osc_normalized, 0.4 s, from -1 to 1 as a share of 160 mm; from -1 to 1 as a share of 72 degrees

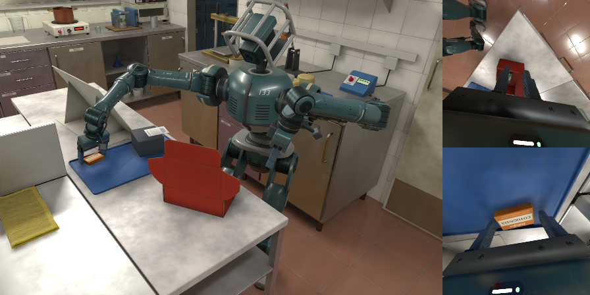R 516 -495 23, -6 -33 -94, 98 -20 0, 90. L 469 234 216, 5 -26 -97, 99 15 1, 28. Base. Camera 1304 500 751, -77 -40 -50, -48 88 3

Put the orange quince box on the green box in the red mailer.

[-0.001, 0.000, -0.008, 0.000, 0.000, 0.000, -0.22, 0.000, 0.000, 0.000, 0.000, 0.000, 0.000, 0.49, 0.000, 0.000, 0.000]
